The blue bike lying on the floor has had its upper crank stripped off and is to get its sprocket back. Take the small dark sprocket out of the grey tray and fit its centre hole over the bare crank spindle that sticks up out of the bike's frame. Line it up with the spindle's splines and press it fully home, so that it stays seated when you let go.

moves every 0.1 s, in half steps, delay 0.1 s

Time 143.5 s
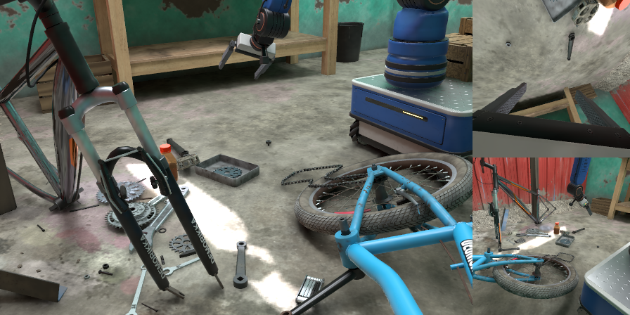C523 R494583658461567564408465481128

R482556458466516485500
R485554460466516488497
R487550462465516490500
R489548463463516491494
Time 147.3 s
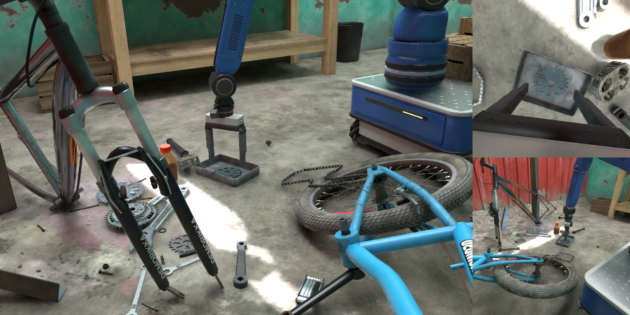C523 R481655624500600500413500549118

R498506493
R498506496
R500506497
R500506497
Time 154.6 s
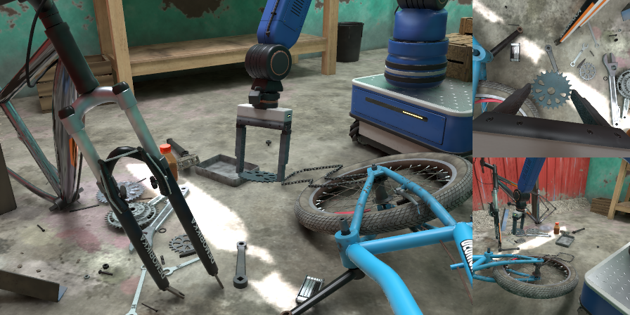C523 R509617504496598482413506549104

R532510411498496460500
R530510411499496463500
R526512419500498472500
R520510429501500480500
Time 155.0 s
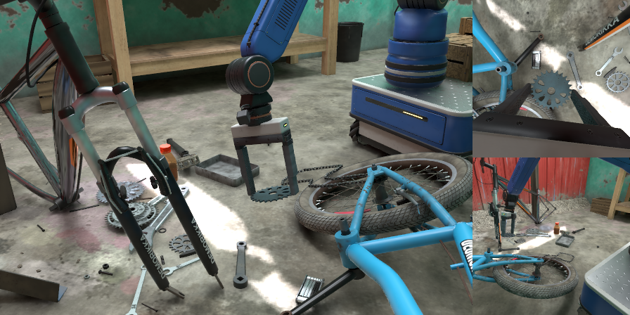C523 R515619488519597483415525547104

R514508450499500489500
R508504468
R503500487498500499500
R501496496
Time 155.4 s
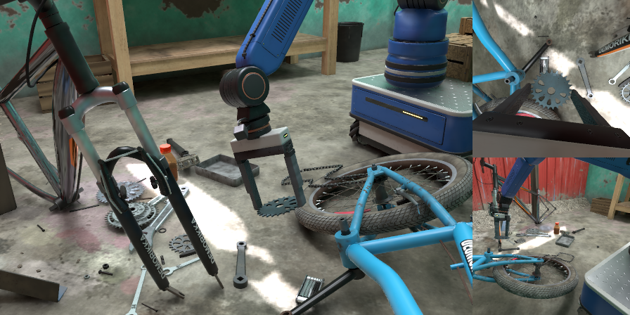C523 R518622479526595483417530547104

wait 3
R500494500
hold
hold
R508492496
R520488491
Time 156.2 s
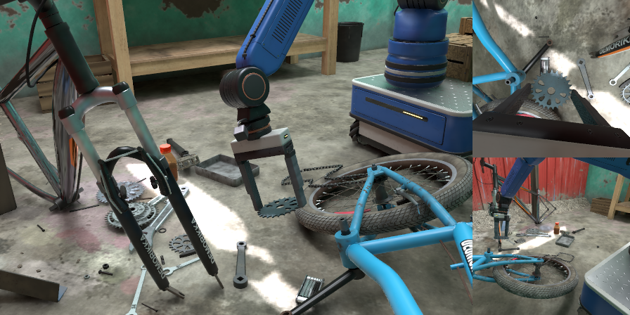C523 R518621479526595483417530547104

R539482483
R554478474497500500500
R566478468
R567478467
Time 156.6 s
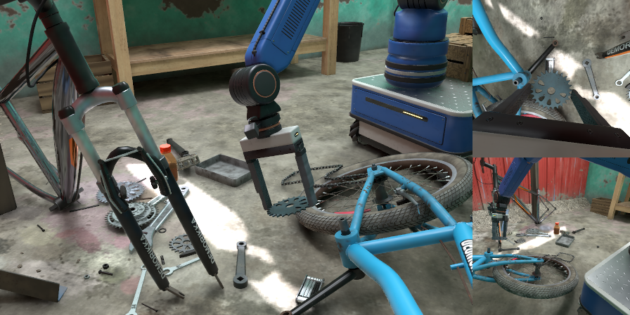C523 R525619475525595483417531547104

R570478466
R569480468
R566486468498500499500
R556492471
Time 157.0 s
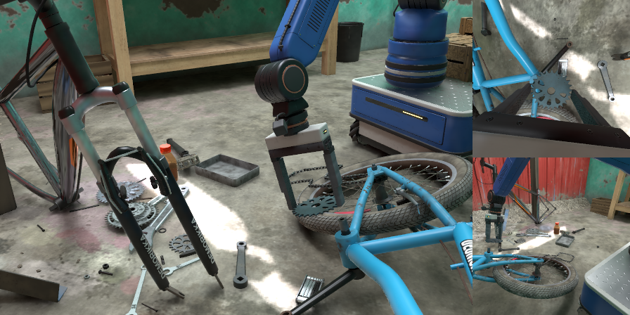C523 R539616469525595482417531547104

R543504478
R528510487
R516512492
R509510495
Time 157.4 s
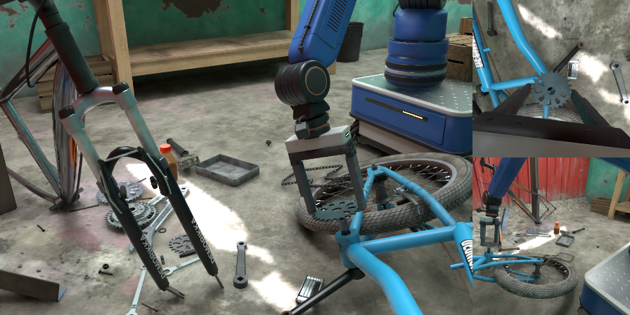C523 R548617464526595482417531547104

R505506497
R504504498
hold
hold
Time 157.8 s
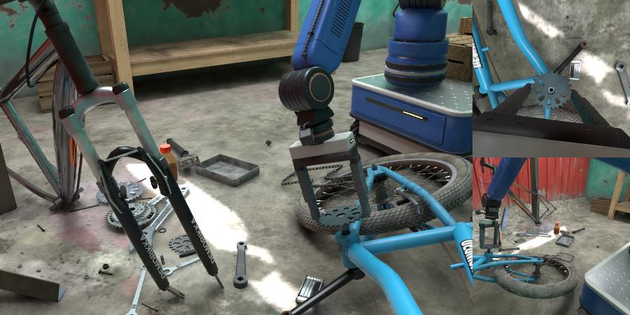C523 R550620463526595482417531546104

hold
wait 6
R499494502
hold
hold
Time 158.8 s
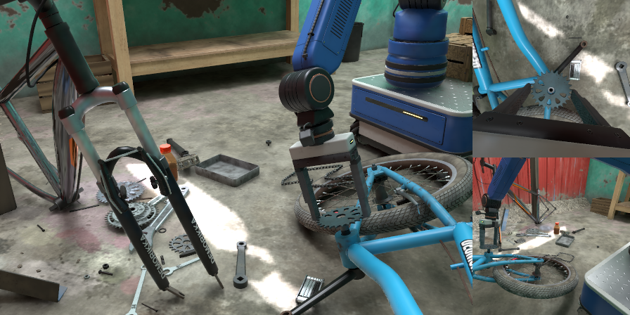C523 R550620463526595482417531547104

hold
R502496501
R502498501
R503500500
R503500500
R503498500
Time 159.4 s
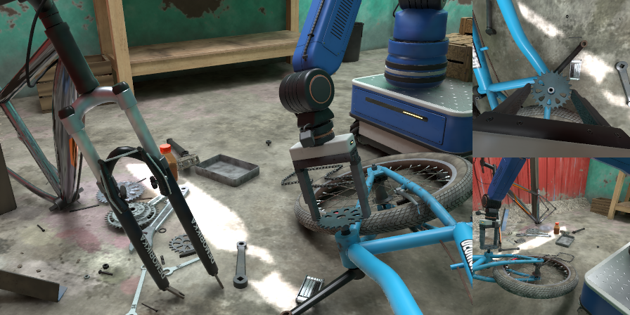C523 R550621463526595482417531547104

R503496500
R501496498
R498496499
R497496500
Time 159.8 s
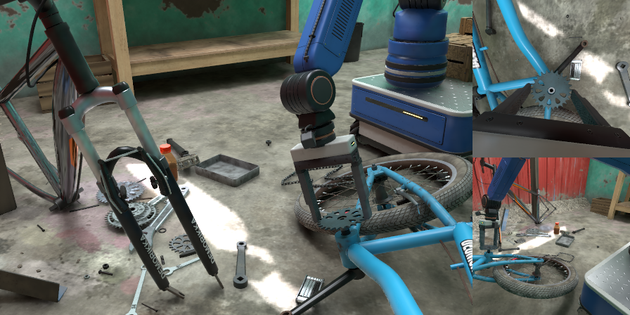C523 R550621463526595482417531547104

R498496503
R500496503
R502496504
R503496502
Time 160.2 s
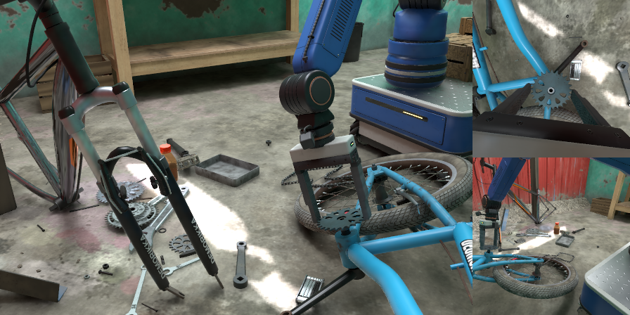C523 R550621463526595482417532547104

R503498500
R501502498
R501506498
R503506500
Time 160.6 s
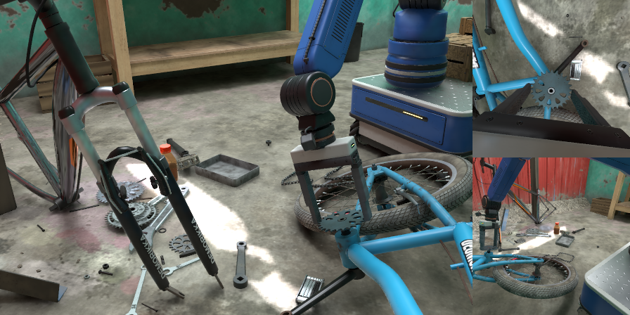C523 R550622463526595482417531547104

R504506498
R504506498
R502506497
R503504500
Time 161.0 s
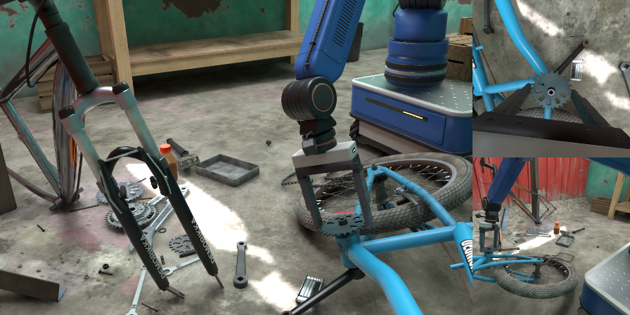C523 R551625463526595482417531547104

R504504501
R503502500
R501500498
R500498497500500500500
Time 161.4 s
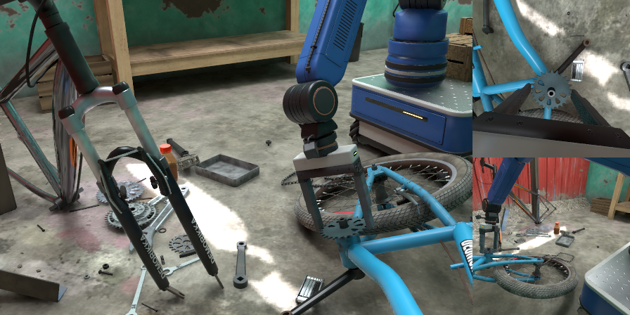C523 R552627462526595482417531547104

R499496502
hold
R502494501
hold
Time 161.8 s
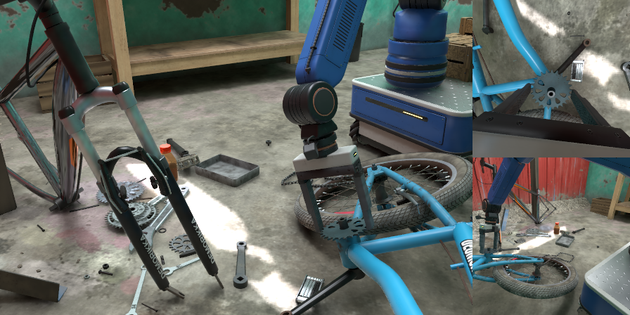C523 R552627462526595481417532546104

R498496499
R497498500
R500498503
R502498504
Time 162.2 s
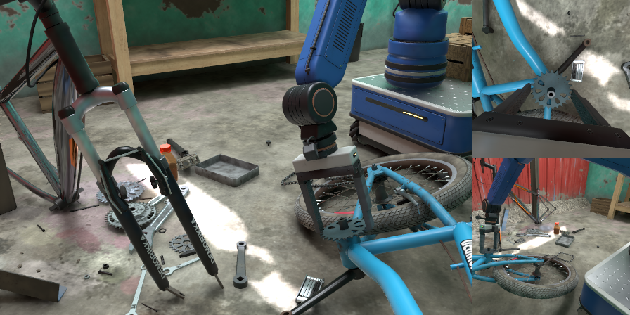C523 R552627462526595481417532546104

R502500501
R501502498
R501504498
R503502500
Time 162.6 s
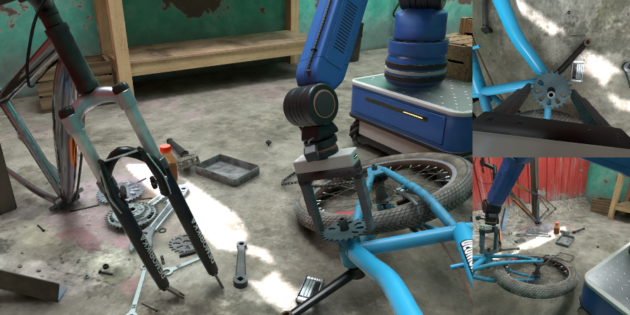C523 R552628462526595482417532547104

R501500498
R503504500
R503506500
R500496500500500500500
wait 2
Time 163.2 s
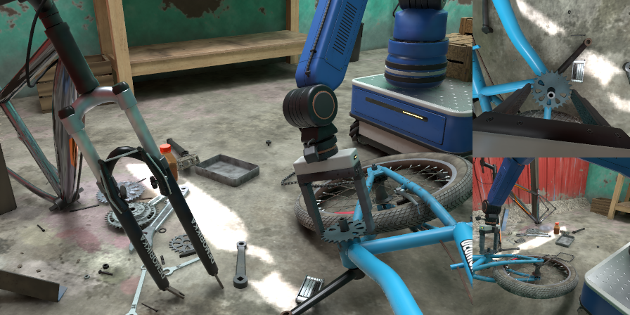C523 R552628462526595481417532546104

R500496500
hold
hold
R499494502500500503500
R499492502
hold
hold
R499494502500500503519
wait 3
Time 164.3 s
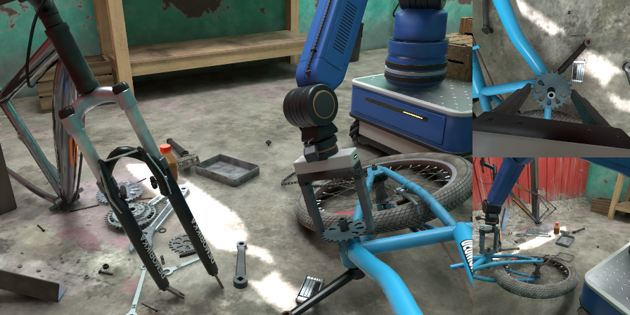C523 R552628462526595481417532546104

hold
R500494500500500500500
R499490502
R496484505
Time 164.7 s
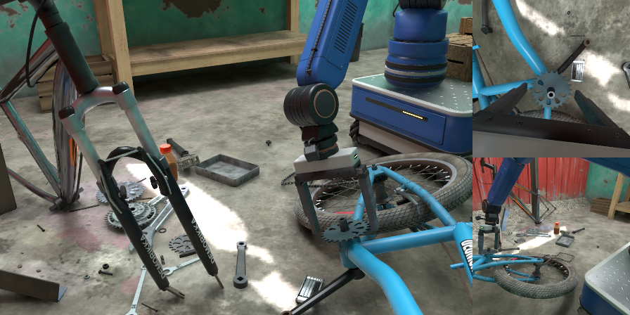C523 R552628462526595481417532547123

R494468508500500503500
R488450511499500504500
R486434514498500506500
R487428520497502510500
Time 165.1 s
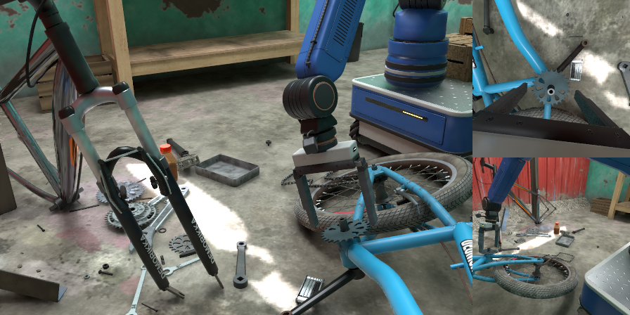C523 R551623463524595481417531547123

R491426524496502518500
R493426528494502523500
R494436526494502523500
R497448523494504523500
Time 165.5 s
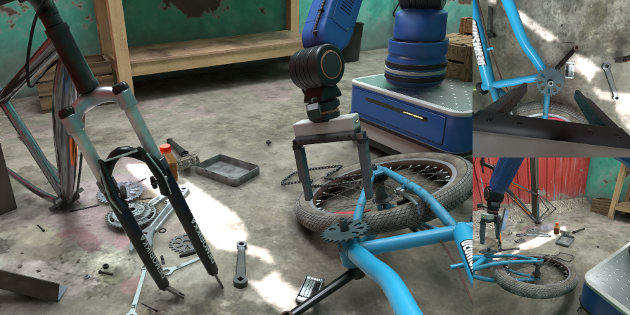C523 R548609468514597478415523547123

R502466517498502519500
R501476511497502513500
R501486506499500507500
hold
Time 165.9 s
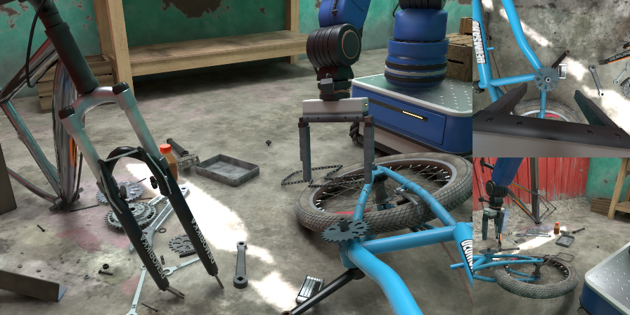C523 R548602471501597475413513548123

R502496501
hold
hold
hold
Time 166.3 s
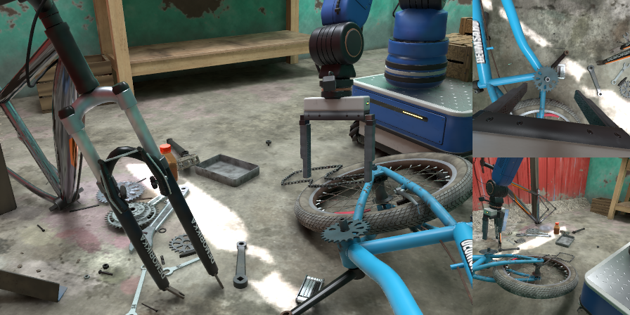C523 R548602472499597475413512548123

hold
hold
hold
hold
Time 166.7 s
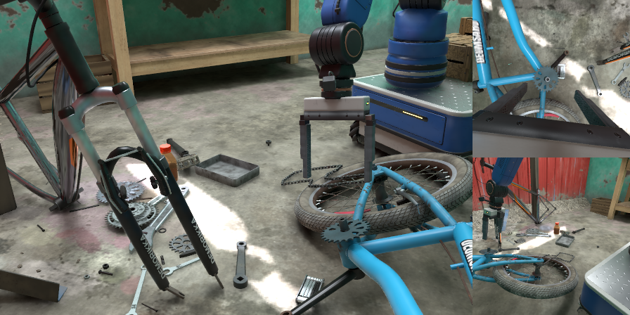C523 R548602472499597475413512548123

hold
hold
hold
hold
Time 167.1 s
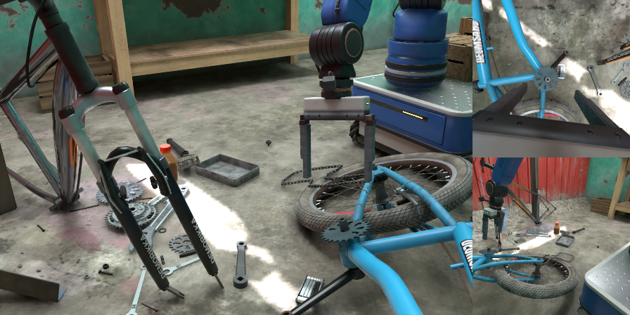C523 R548602472500597475413512548123

done
